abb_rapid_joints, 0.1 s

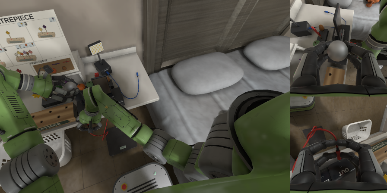R joints -36 -2 47 69 159 121 97, 435 160 23, 1 42 -91, 13 90 42, 0, tips 19 -12 130, 18 2 131, -18 10 131, -18 -11 131. L joints 15 -2 85 33 109 -149 75, 549 148 193, 11 -68 -72, -99 -14 -2, 21, tips 19 17 144, 18 -19 146, -18 -27 146, -18 24 146. Torso joints 637. Base. Camera 100 -24 672, 52 -20 -83, -36 -93 0
T_ROB_R: MoveAbsJ [-35.6,-2.4,46.9,69.5,158.6,120.7,97.4], vmax, fine, tool0;
T_ROB_R: g_MoveTo 0.0;
T_ROB_R: Set_thumb [18.8,-12.3,130.5];
T_ROB_R: Set_index [18.4,2.0,131.1];
T_ROB_R: Set_middle [-18.4,10.0,130.7];
T_ROB_R: Set_ring [-18.4,-11.1,130.9];
T_ROB_L: MoveAbsJ [15.3,-1.7,85.2,33.4,109.2,-148.9,74.5], vmax, fine, tool0;
T_ROB_L: g_MoveTo 20.5;
T_ROB_L: Set_thumb [18.8,17.1,144.3];
T_ROB_L: Set_index [18.4,-19.5,145.6];
T_ROB_L: Set_middle [-18.4,-27.4,145.8];
T_ROB_L: Set_ring [-18.4,23.7,145.6];
Set_torso [637.1];
Set_base [0.0,0.0,0.0];

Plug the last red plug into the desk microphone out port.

T_ROB_R: MoveAbsJ [-35.5,-2.2,46.9,69.2,158.6,120.9,97.0], vmax, fine, tool0;
T_ROB_R: Set_thumb [18.8,-0.5,123.3];
T_ROB_R: Set_index [18.4,-16.0,117.8];
T_ROB_R: Set_middle [-18.4,-8.9,119.0];
T_ROB_R: Set_ring [-18.4,8.2,119.2];
T_ROB_L: MoveAbsJ [15.6,-2.2,85.0,33.6,109.5,-148.6,74.1], vmax, fine, tool0;
T_ROB_L: g_MoveTo 5.5;
T_ROB_L: Set_thumb [17.8,-5.0,134.6];
T_ROB_L: Set_index [19.4,19.2,122.0];
T_ROB_L: Set_middle [-17.4,18.1,121.3];
T_ROB_L: Set_ring [-17.4,-20.3,121.0];
Set_base [-0.1,0.0,0.0];
